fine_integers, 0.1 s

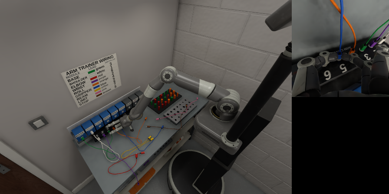R 668 450 59, 51 37 -78, -2 91 42, 6, tips 0 -18 156, 30 114 166, 0 12 160, -30 125 156. Base. Camera -53 759 1084, 56 -49 -67, -68 -74 -2
66825,45034,5851,1281,25492,5737,649,0,-1819,15644,3035,11364,16624,0,1160,15998,-3034,12532,15633,0,0,0

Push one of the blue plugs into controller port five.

67589,44981,5660,1273,25483,5745,0,0,-801,15130,3034,11810,16246,0,-548,14975,-3034,12524,15642,0,1,2
